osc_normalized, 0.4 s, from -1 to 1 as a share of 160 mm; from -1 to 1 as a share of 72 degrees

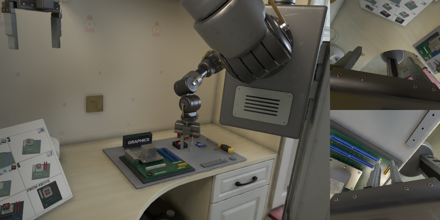R 365 -309 856, 0 0 -100, -98 -18 0, 22. L 556 310 1306, 0 0 -100, 0 -100 0, 110. Base. Camera 9 787 1351, 38 -88 -27, -91 -41 7

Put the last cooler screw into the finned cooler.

[-0.473, -0.413, -0.115, 0.000, 0.005, 0.135, 0.59, 0.000, 0.000, 0.000, 0.000, 0.000, 0.000, -1.00, 0.000, 0.000, 0.000]
